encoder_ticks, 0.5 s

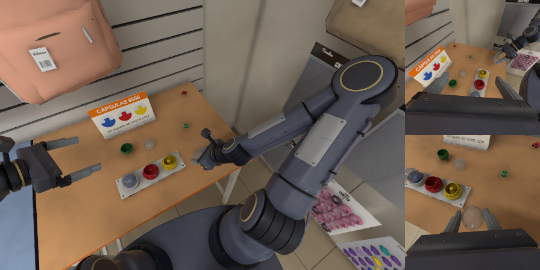R joints 44 34 45 145 30 -25 96, 371 -130 85, 52 38 -77, 59 -81 0, 52. L joints 24 -3 -2 124 50 60 57, 382 198 282, 43 -75 -50, -89 -46 -6, 110. Torso joints 533. Base. Camera 40 -25 717, 54 -20 -82, -34 -94 0
2551,2434,2560,3703,2388,1758,3144,52,2323,2013,2030,3455,2621,2727,2702,110,533,0,0,2048

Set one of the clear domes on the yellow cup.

2259,2573,2488,3561,2529,1710,3085,49,2323,2012,2030,3455,2621,2728,2701,110,533,0,0,2048
